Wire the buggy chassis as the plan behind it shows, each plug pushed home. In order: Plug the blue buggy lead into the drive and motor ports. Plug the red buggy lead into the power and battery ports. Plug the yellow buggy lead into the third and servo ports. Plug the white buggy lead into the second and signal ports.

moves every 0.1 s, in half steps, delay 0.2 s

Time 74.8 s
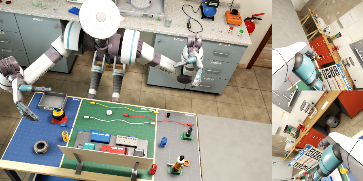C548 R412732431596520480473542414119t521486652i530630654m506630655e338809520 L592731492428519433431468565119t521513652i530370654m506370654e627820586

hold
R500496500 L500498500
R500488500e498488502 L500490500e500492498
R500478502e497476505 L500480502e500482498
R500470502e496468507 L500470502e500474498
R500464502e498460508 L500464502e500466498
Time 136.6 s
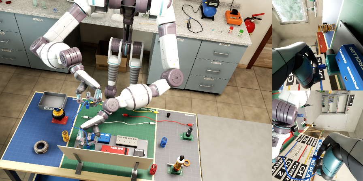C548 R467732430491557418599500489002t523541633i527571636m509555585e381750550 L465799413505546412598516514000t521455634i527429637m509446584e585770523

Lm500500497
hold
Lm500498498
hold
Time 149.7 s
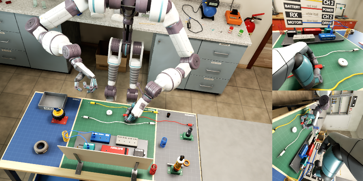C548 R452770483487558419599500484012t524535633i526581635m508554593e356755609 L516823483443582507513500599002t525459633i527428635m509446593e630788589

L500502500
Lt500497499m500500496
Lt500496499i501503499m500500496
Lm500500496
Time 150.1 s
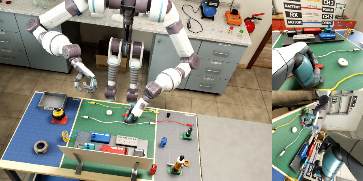C548 R452770483487558419599500484012t524535633i526581635m508554593e356755609 L516823483443582507513500599001t525459633i527428635m509446589e630788589

Lm500500496
Lt499497499m500500496
L500498500
L500488500m500499498
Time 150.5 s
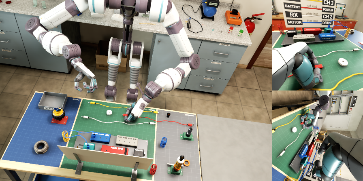C548 R452770483487558419599500484012t524535633i526581635m508554593e356755609 L516823483443582507513500599001t525459633i528428635m509446584e630788589

L502472500500502500500i500503499
L504454501498504498500t501498500i500502499m500499501
L510432500497506497500m500500502
L518410500493508494500m500500503
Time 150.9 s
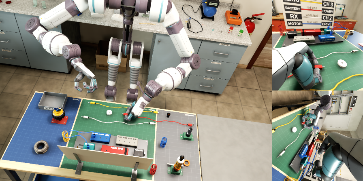C548 R452770483487558419599500484012t524535633i526581635m508554593e356755609 L516818483444582508514500599002t524459633i527428635m509445582e631787587

L533398501490514491500
L545398502488518489500
L557402503489522487500
L563406502489524487500
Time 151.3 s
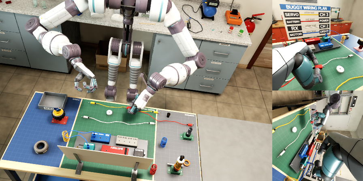C548 R452770483487557419599500484012t524535633i526581635m508554593e356755609 L521800483448585506521505598002t524459633i527428635m509445584e637781583

L567408503486524489500i500503499
L571412504486524489500t500496499m500500499
L570410506486524489500i501504498m500500498
R500500502 L571410504486524489500m500500497
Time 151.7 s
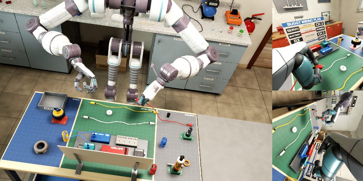C548 R452770483487558419599500484012t524535633i526581635m508554593e356755609 L535781483457590505537512592002t524459633i527428636m509445584e653763577

L571410504486526489500
L571412504486526489500
L571412504484526490500
L571412504484528490500
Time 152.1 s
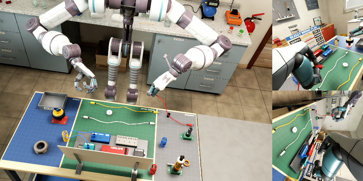C548 R452770483487558419599500484012t524535633i526581635m508554593e356755609 L552760484467594501556518581001t524458633i527428635m509445581e670735579

L571410504484528488500
L571412504484528488500
L565410503482528490500
L556402498482530490500e511452515
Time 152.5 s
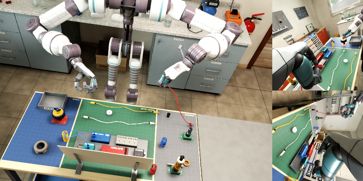C548 R452770483487558419599500484012t524535633i526581635m508554593e356755609 L565744485474596496570522568001t524458633i527428635m509445581e676717583

L536412496484526490500e494526488
L512440492489520493500e485562468
L494454490491514494500e480560454
L486462491491512494500e475560447
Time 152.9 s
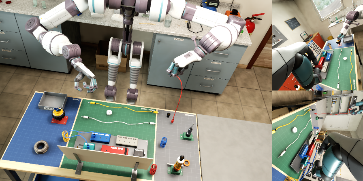C548 R452770483487558419599500484012t524535633i526581635m508554593e356755609 L575726485479597488583524550001t524458633i527428635m509445581e679706587

L483464492493512494500t501497499i500503499e470562442
L468462489489516493500t501498499m500500501e455572420
L444466483485520493500m500500502e439576398
L423474478484524490500m500500503e434558386
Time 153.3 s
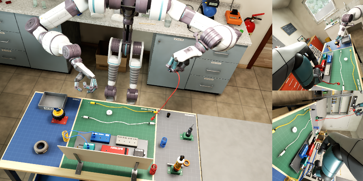C548 R452769483487557419599500484012t524535633i526581635m508554593e356755609 L571716482481597482589524538001t524459633i527428636m509445581e672723572

L409474475482526490500
L399480475480528489500
L394482478477530491500
L396482478477530491500
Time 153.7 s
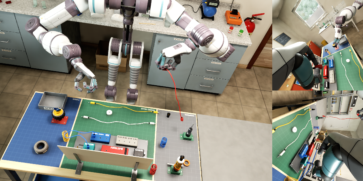C548 R452770483487558419599500484012t524535633i526581635m508554593e356755609 L556712478484595475595521521002t525459633i527429636m509445584e661730554

L400484479477530491500
L406486479477528491500t501497499
L412488480477526491500t501496499i501504498m500500499
L420488484479524491500m500500498
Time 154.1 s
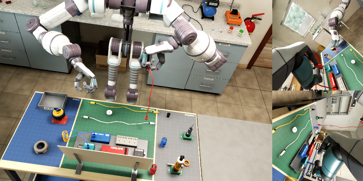C548 R452770483487558419599500484012t524535633i526581635m508554593e356755609 L532708472484591462599514493002t525459633i527429636m509445584e640733529

L427488485481522494500m500500497
R506502499 L438488486485520494500
R528510492498502500500 L445492488487516495500
R557518482496508499500 L453494489489514495500
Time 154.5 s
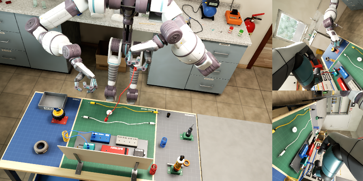C548 R452770483487558419599500484013t524535633i526581635m508554593e356756609 L516705468482586453597507476001t525459633i527429636m509445582e627731518

R583526476494512499500 L461496491488512497500
R599528471492514498500 L471494491490510498500t500497499i500503499
R605530471490514498500 L479496495494508499500t500498499m500500502
R605532471490514498500e639608474 L484496496496506499500m500500503
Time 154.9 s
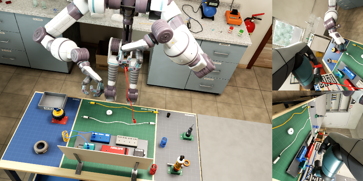C548 R465774479483555419598498478013t524535633i526581635m508554593e367769604 L508704466481583448595502468001t525459633i527429636m509445581e621730513

R605532473490514498500e644596482 L490498500496504499500
R600532474492514498500e640580487 Lm500500502
R585526476492512498500
R566518482494508499500
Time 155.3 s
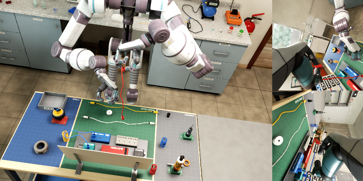C548 R486780473476551417595495469013t524535633i526581635m508554593e395791597 L505703465480582446593500464002t525459633i527429636m509445584e618729511

R537512492496504499500
hold
hold
hold
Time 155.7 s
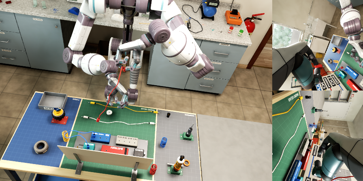C548 R497784469471548417593493464013t524535633i526581635m508555593e414801596 L505703465479582446593500464002t525459633i527429636m509445585e618729511

hold
hold
hold
hold
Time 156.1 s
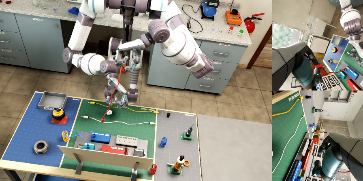C548 R497784469472548417593493464013t524535633i526581635m508555593e414801596 L505703465479582446593500464002t525459633i527429636m509445585e618729511

hold
hold
hold
hold
